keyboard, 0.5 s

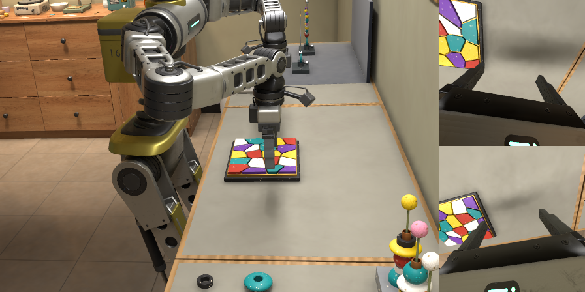R 83 530 1161, 0 100 0, -13 0 -99, 110. L 134 530 1589, 0 100 0, 20 0 98, 110. Base. Camera 661, -3 40 92, 100 7 0

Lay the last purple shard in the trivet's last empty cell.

R> d15 r1 s4
